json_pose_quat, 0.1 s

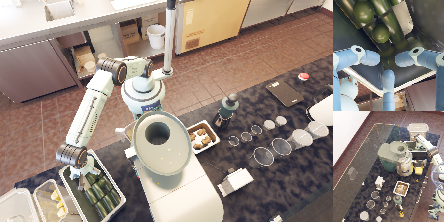R 430 -452 157, -12 -16 -98, -65 -73 20, 24, tips 0 -22 132, 16 9 132, -16 9 132. Camera 790 -197 967, -52 23 -83, 42 91 -1
{"arm": {"position": [0.430, -0.452, 0.157], "rotation": [0.095, 0.930, -0.355, -0.029], "gripper": 0.024, "thumb": [0.000, -0.022, 0.132], "index": [0.016, 0.009, 0.132], "middle": [-0.016, 0.009, 0.132]}}

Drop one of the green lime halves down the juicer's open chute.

{"arm": {"position": [0.428, -0.460, 0.127], "rotation": [0.060, 0.931, -0.361, -0.019], "gripper": 0.057, "thumb": [0.000, -0.036, 0.138], "index": [0.031, 0.018, 0.137], "middle": [-0.032, 0.018, 0.138]}}
